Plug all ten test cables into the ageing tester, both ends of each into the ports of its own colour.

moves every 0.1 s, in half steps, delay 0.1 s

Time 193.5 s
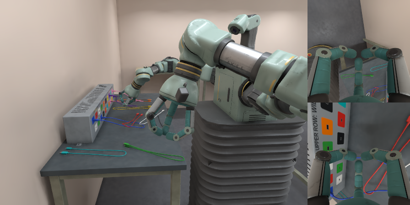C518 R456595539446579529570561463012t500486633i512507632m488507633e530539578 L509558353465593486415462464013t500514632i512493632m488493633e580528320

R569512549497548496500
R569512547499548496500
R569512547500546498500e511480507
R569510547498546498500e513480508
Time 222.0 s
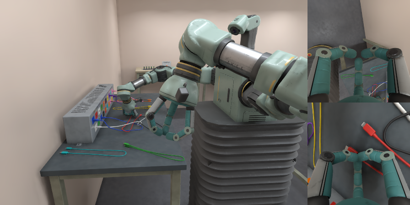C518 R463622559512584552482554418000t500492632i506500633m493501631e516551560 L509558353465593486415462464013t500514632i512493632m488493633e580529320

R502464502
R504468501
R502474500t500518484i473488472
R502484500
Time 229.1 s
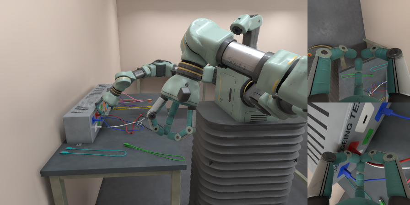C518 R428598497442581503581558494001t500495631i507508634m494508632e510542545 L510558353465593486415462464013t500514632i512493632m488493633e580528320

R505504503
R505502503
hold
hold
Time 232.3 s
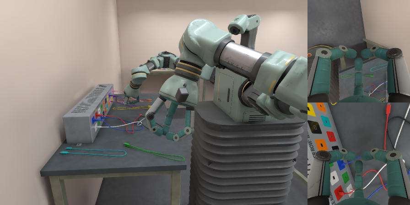C518 R461593534466583545549556433012t500486632i512507632m488507633e522530564 L509558353465593486415462464013t500514632i512493632m488493633e580528320

R537508562498546498500
R537512560498546498500
R536520558498546498500
R534530554500548498500
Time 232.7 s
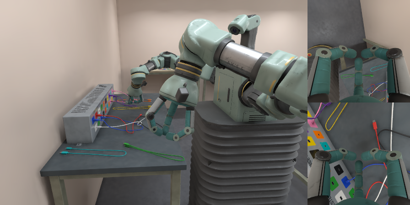C518 R469595546482584552526555421012t500486632i512507632m488507633e524531568 L509558353465593486415462464013t500514632i512493632m488493633e580528320

R529540547500548500500
R522546539500548500500
R516552528498546500500
R511552519498546500500
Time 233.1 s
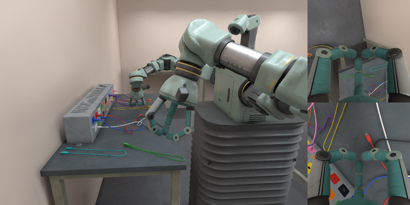C518 R473602553496584555506555417012t500486632i512507632m488507633e524534569 L509558353465593486415462464013t500514632i512493632m488493633e580528320

R508548511498546500500
R503544506498544500500
R500542502500536500500
R500540500500526500500
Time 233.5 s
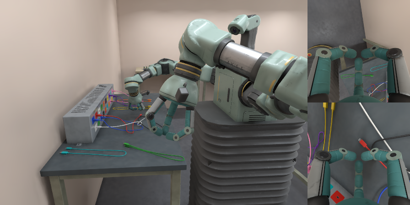C518 R474611555510584553483554417012t500486632i512507632m488507633e521541567 L509558353465593486415462464013t500514632i512493632m488493633e580528320

R502528502500516500500
hold
R502502502
hold
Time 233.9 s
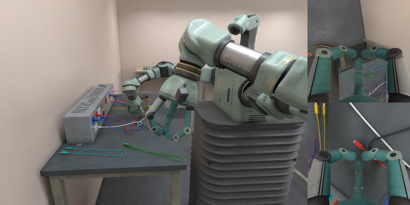C518 R474615555516584552475554419012t500486632i512507632m488507633e519545565 L509558353465593486415462464013t500514632i512493632m488493633e580528320

hold
R504498499486502504500t500496500i504502500m496502500
R508498499473506508500t500487500i511506500m489506500
R510500501461508511500t500482501i516509501m484509501
R512500500458510514500
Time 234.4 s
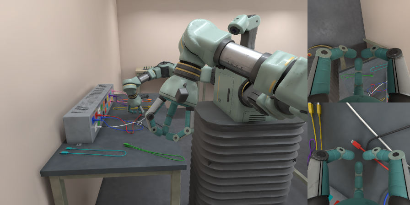C518 R475616554514589543473546415026t500478633i518510632m482510633e521546567 L509558353465593486415462464013t500514632i512493632m488493633e580528320

R512502498458510516500
R512502496458510516500
R514504496460510516500
R514504496460510516500
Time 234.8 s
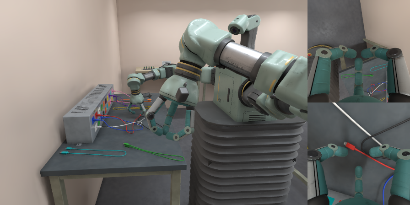C518 R476617553508598519465521409050t500467633i528516633m472516634e530550578 L509558353465593486415462464013t500514632i512493632m488493633e580528320

R514506496460510518500
R512508498460510518500
R512510498462510517500
R510514499466508517500
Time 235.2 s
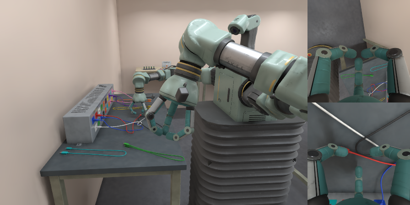C518 R478618551498600496458496409050t500467633i529516633m471517634e540556586 L509558353465593486415462464013t500514632i512493632m488493633e580528320

R508518499475506511500
R506524499
R504520499
R500514500
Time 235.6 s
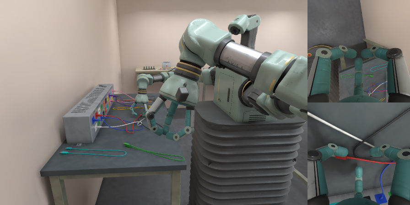C518 R479622551492598483456481412050t500467633i529516633m471517634e547560591 L509558353465593485415462464013t500514632i512493632m488493633e580528320

R492506501
R482502502
R476498503
R472498504t500500501
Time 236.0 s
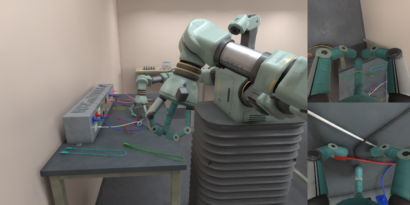C518 R477623551492598483456481412050t500467633i529516633m471517634e546561591 L509558353465593485415462464013t500514632i512493632m488493633e580528320

R472498504
R470498504
R471498506t500499501
R470498504
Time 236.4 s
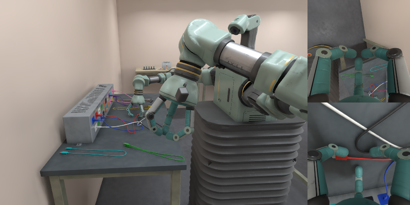C518 R472623552492598483456481412049t500468634i529516633m471517634e543561588 L509558353465593485415462464013t500514632i512493632m488493633e580528320

R473500506
R474500504
R482500502
R492498501t500498501
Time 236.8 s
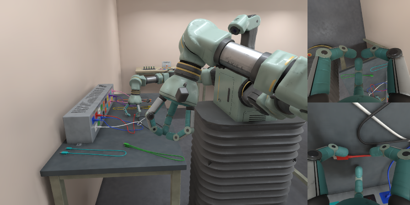C518 R466623553492598483456481412049t500468634i529516633m471517634e539561585 L509558353465593485415462464013t500514632i512493632m488493633e580528320

R502488500
R506480501502498500500t500503499i496498499m504498499
R506476499512492496500t500512499i489494499m510494499
R504478497521484491500t500512498m510494499
